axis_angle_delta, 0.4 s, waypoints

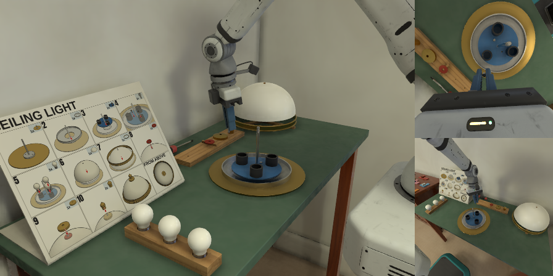R 602 -65 138, -8 -15 -99, -86 51 -1, 8. Base. Camera -10 744 497, 61 -70 -37, -76 -65 -1

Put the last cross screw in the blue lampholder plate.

position: -5.4 0.8 2.2; rotation: -0.01 0.00 1.00 41.6; gripper: 0.6
base: 0.0 0.0 0.0
